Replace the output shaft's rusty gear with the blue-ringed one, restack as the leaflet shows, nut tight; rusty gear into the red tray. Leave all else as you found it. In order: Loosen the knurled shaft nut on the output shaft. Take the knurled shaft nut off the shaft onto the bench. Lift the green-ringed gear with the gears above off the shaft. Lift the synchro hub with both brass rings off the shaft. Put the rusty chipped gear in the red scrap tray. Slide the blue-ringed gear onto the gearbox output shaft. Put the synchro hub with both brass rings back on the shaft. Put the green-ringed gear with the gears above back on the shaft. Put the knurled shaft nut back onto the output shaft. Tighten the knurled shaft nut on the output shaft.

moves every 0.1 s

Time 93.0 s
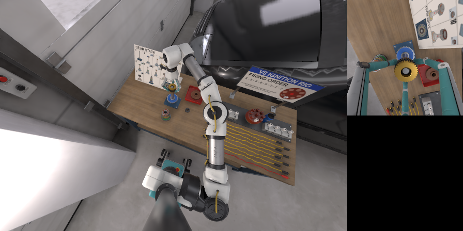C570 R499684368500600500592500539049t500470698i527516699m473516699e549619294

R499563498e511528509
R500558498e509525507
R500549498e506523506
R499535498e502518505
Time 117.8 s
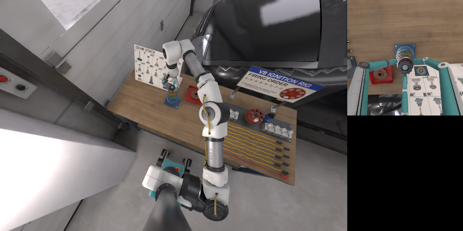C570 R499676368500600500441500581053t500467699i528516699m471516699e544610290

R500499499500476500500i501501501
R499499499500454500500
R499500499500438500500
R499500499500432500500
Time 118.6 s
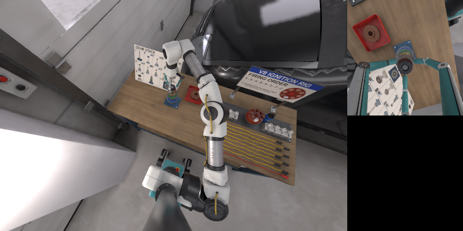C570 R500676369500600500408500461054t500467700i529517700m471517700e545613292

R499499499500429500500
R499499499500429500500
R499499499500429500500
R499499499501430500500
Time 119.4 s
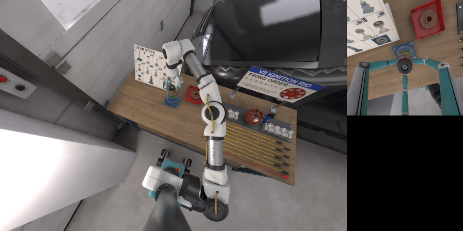C570 R499676368500600500546500411054t500467700i529517700m471517700e546615292

R499499499500430500500
R499499499500430500500
R499500499500429500500
R499500499500429500500
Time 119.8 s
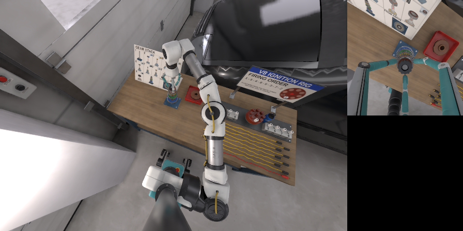C570 R499676368500600500596500473054t500467700i529517700m471517700e546616293

R499499499500429500500
R499499499500430500500
R499499498500429500500
R499499498500429500500
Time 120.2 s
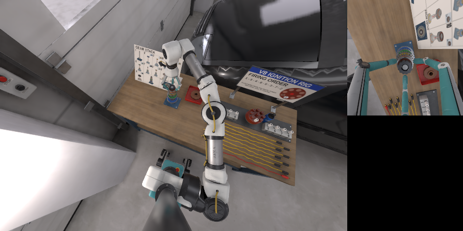C570 R499675368500600500586500552054t500467700i529517700m471517700e547618293

R499499499500429500500
R499499499500430500500t500503500i497498500m503498500
R499499499500430500500t500509500i492495500m508495500
R499499499500435499500t500512500i489494500m511494500
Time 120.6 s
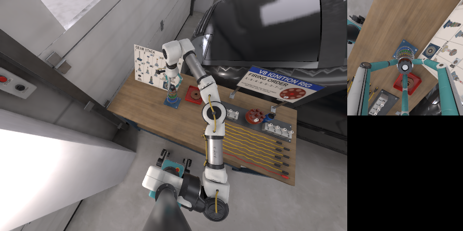C570 R499675368500600500531500595047t500471700i526515700m474515700e547619294

R499499499500454499500t500502500i498499500m502499500
Rt500506498i492494497m509496497
R499500499500491500500t500516494i481488492m520489492
Rt500525492i471482488m530484488
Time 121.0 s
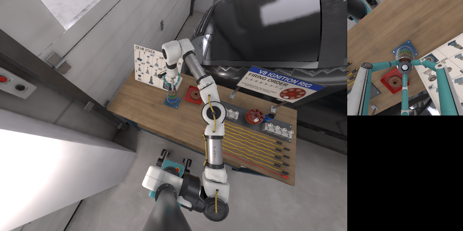C570 R499676368500600500491500600036t500476699i521512699m478512699e546619294

hold
Rt500522493
R499499499500514500500
R499499499500536500500i473482489
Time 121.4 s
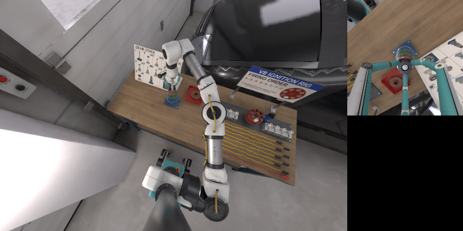C570 R499676368500600500499500600035t500476698i521512699m480513699e547619294

R499499499500556500500e496496499
R499499499500566500500
R499498498501569500500i471485489m526483489
R499499499501570500500
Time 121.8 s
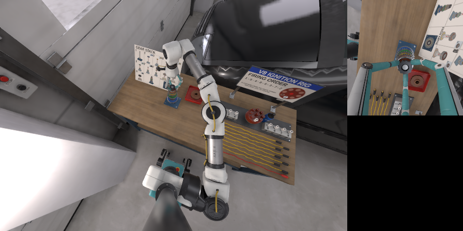C570 R500676369500600500559500581035t500476698i521511699m480513699e547618294

R499499499500571500500
R499499499500571500500
R499499499500571500500
R499499499500571500500m526482489
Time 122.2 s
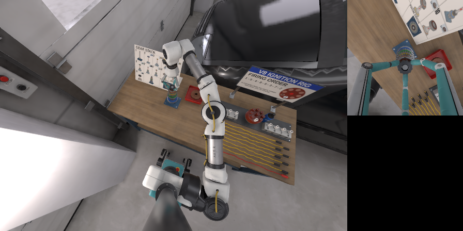C570 R500677369500600500600500502035t500476698i521511699m480513699e547618294

R499499499500571500500
R499499499500571500500
R499499499500571500500
R499499499501571500500
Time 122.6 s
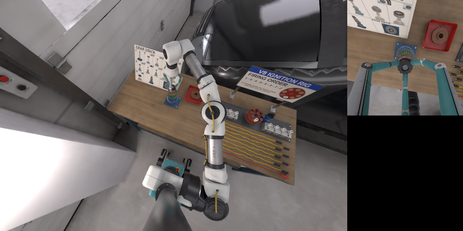C570 R500677369500600500569500428035t500476698i521512699m480512699e546617294

R499498499501571500500
R499498499500571500500
R499499499500571500500e494498499
R499499499500571500500
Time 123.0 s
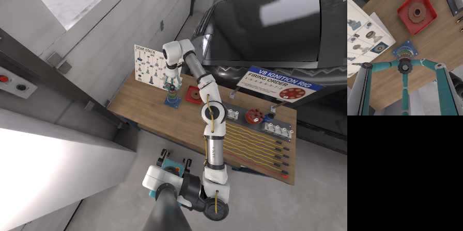C570 R499676369500600500495500400035t500476698i521512699m480512699e546616293

R499498498500571500500
R499498499500571500500
R499499499500571500500
R499499499500571500500i471484488m526481489
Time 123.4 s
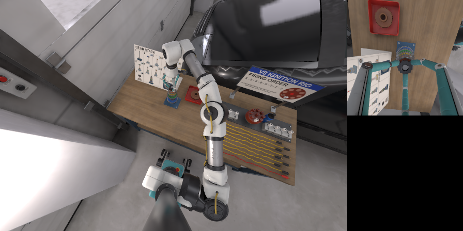C570 R499676369500600500423500436035t500476698i521512699m480512699e545614292

R499499498500571500500
R499499498500571500500
R499498498500571500500
R499498499500570500500t500521493i472485489m524482490e494496498
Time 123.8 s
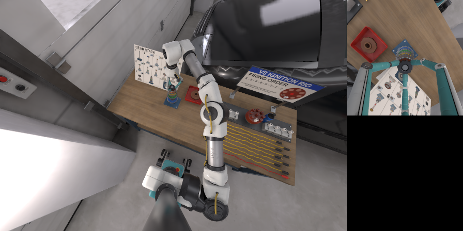C570 R499676368500600500401500513035t500476698i521512699m479512699e545613291

R499498499500570500500t500510497i486493496m512491496
R499498499500570500500t500499500i501500500m501500500
R499499498500557500500m499501500
R499499498500535500500t500499500i501501500m499501500
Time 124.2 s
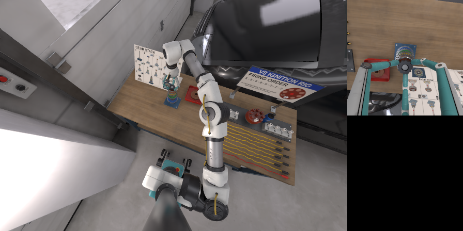C570 R499676369500600500435500576039t500474699i523512699m478514699e544611290

Rt500499500i501502500m498500500
Rt500497500i502502500m498501500
Rt500494500i506504500m494503500
hold
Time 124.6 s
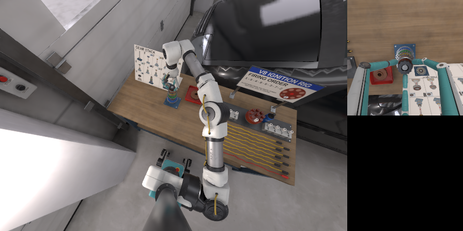C570 R499676369500600500441500581049t500469699i527515699m474516699e544610290

R500499499t500496501
R500499499500486500500
R500499499500464500500
R499499499500444500500
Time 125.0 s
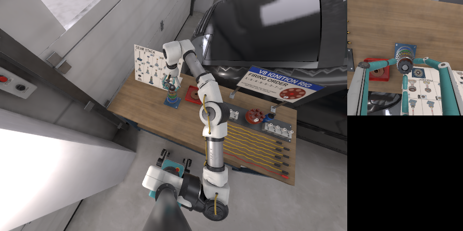C570 R499676369500600500430500571054t500467700i529516699m471517699e544611291

R499499499500434499500
R499499499501431499500
R499499498500430500500
R499499498500429500500
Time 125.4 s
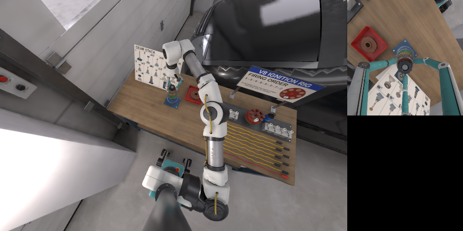C570 R499676369500600500400500491054t500467700i529517699m471517699e545612291

R499500499500429500500
R499499499500429499500
R499499499500429499500
R499499499500430500500
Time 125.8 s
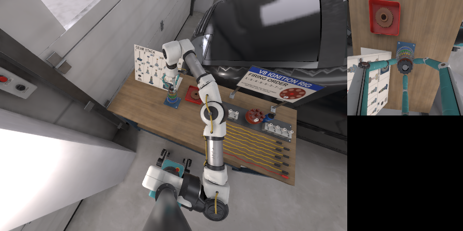C570 R499676369500600500439500421054t500467700i529517699m471517699e545614292

R499500499500430500500
R499499498500430500500
R499499498500429500500
R499499498500429500500
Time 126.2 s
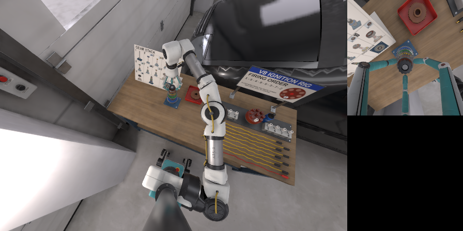C570 R499676369500600500516500401054t500467700i529517699m471517699e546616293

R499500499500429500500e499503501
R499499499500429500500
R499499499501429500500
R499499499500429500500
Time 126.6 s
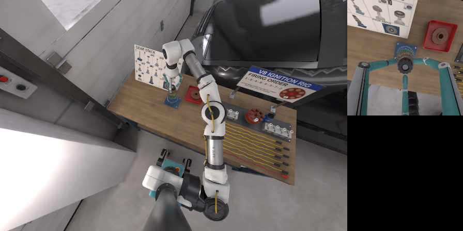C570 R499676369500600500583500445054t500467700i529517699m471517699e546616293

R499500499500430500500
R499499499500430500500
R499499498500429500500
R499499498500429500500
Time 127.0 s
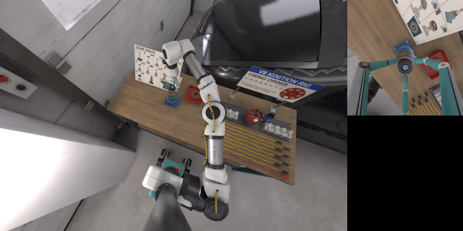C570 R499676369500600500597500523054t500467700i529517699m471517699e547618294

R500499499500429500500
R499499499500430500500
R499499499500430500500t500501500
R499499499500429500500t500506500i495497500m505497500
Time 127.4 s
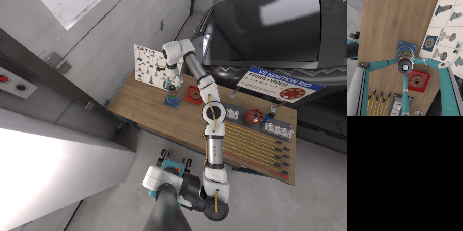C570 R499676369500600500549500587053t500467700i529516699m471517699e547619294

R499499499500429500500t500512500i490494500m510494500
R499499499500443500500t500512500i490494500m510494500
R499499498500466500500t500502500i498499500m502499500
Rt500508497i492495497m510495497
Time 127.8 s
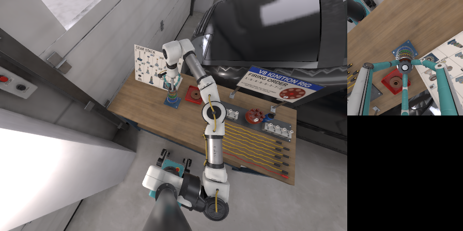C570 R499676369500600500494500600039t500475700i522513700m477513700e547620295

R500500499t500517494i481488492m521488492
Rt500523492i472483489m530484488
Rt500522492
R499499499501505500500m528484489
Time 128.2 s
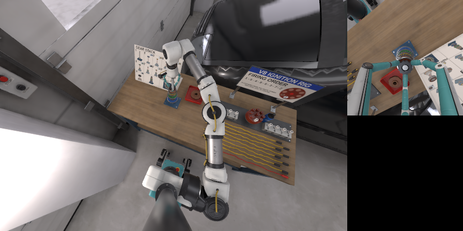C570 R499676369500600500491500600035t500477698i521512699m479513699e547620295

R499499499501525500500
R499499499500546500500
R499499499500562500500
R499499499500568500500
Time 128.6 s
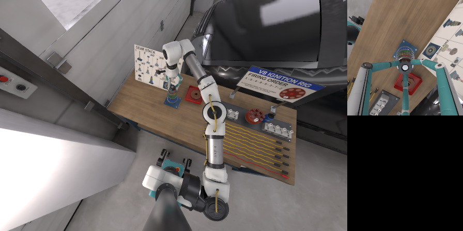C570 R499676369500600500542500591035t500477698i522511699m480513699e547620294

R499499499500570500500i472486489m525482489
R499499499500570500500
R499499499500571500500
R499499499500571500500
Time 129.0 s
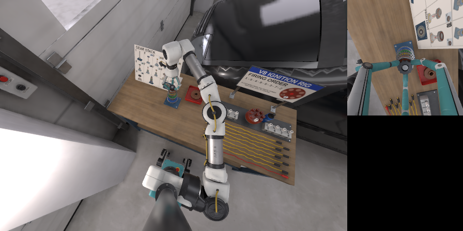C570 R499677369500600500595500532035t500477698i521511699m480513699e547619294

R499499499500571500500
R499499499500571500500
R499499499500571500500e496494497
R499499499500571500500
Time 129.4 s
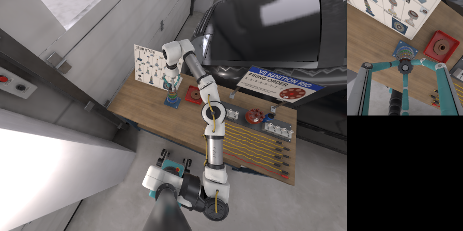C570 R499676369500600500592500462035t500477698i521512699m480513699e547618294

R499498498500571500500t500520494i471486489m525482489
R499498499500571500500
R499499498500571500500
R499499498500571500500
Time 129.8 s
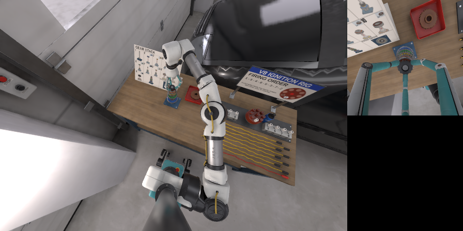C570 R499676368500600500525500403035t500477698i521512699m479513699e546616292

R499499498501570500500
R499499498501570500500
R499498498500571500500
R499499499500571500500
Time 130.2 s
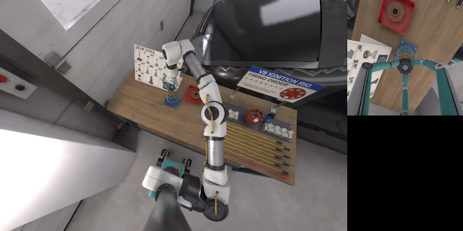C570 R499676368500600500446500416035t500476698i521512699m479512699e546614292

R499499499500571500500
R499499499501571500500e496497499
R499499499501571500500
R499498499500571500500
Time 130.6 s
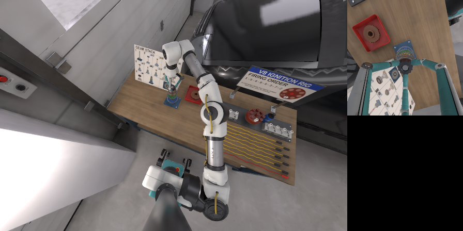C570 R499677369500600500402500482035t500476698i521512699m479513699e545613292

R499499499500571500500
R499499499500571500500t500515496i480490493m518487493
R499498499501571500500t500504499i494497498m505496498
R499499499501565500500t500499500i501500500m499500500
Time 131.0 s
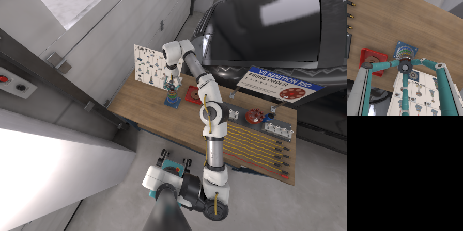C570 R499677369500600500420500560037t500475699i522512699m479513699e545612291

R499499499500546500500t500499500i501501500m499501500
Rt500499500i501502500m498501500
R499499499500509500500t500498500i501502500m498501500
Rt500494500i505503500m495503500
